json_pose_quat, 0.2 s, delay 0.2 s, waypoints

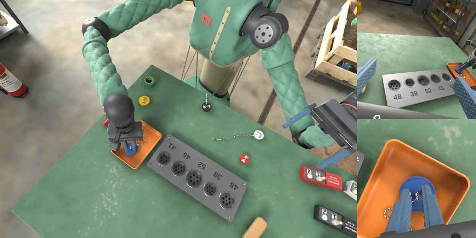R 840 182 909, 17 20 -97, 77 -64 0, 16. L 551 575 1169, 91 -25 -33, -24 -97 6, 110. Camera 902 434 1590, -37 -27 -89, -69 72 7
{"right": {"position": [0.840, 0.182, 0.909], "rotation": [0.056, -0.899, -0.419, -0.119], "gripper": 0.016}, "left": {"position": [0.551, 0.575, 1.169], "rotation": [0.095, 0.810, -0.081, 0.573], "gripper": 0.110}}

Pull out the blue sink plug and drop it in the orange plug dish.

{"right": {"position": [0.840, 0.183, 0.922], "rotation": [0.052, -0.899, -0.419, -0.120]}, "left": {"rotation": [0.094, 0.810, -0.081, 0.573]}}
